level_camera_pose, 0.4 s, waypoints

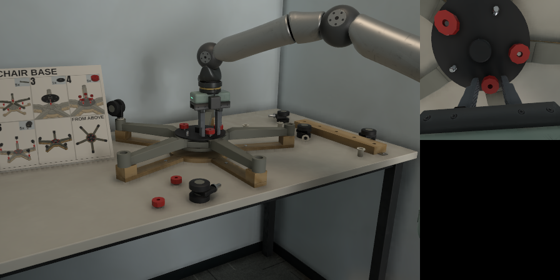R 2 343 1177, 0 100 0, 93 0 37, 39. Camera 427, 0 30 95, 100 -1 0
R501586544500600500593500537039

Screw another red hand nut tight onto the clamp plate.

R500586544500600500593500537000
